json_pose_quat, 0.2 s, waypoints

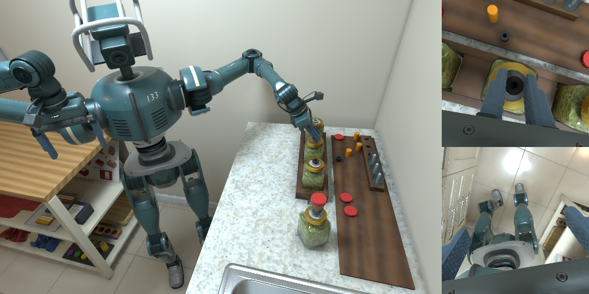R 321 -147 396, 0 0 -100, 0 -100 0, 110. L 255 613 156, 26 50 -83, 88 -47 0, 21. Base. Camera 937 93 761, -77 16 -61, 29 95 -11
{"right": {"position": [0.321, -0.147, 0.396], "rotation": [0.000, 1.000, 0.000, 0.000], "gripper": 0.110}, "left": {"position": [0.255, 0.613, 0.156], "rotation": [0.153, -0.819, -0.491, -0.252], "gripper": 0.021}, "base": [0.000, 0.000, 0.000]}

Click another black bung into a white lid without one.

{"right": {"position": [0.321, -0.147, 0.397]}, "left": {"position": [0.256, 0.613, 0.151], "rotation": [0.151, -0.823, -0.487, -0.250], "gripper": 0.010}}
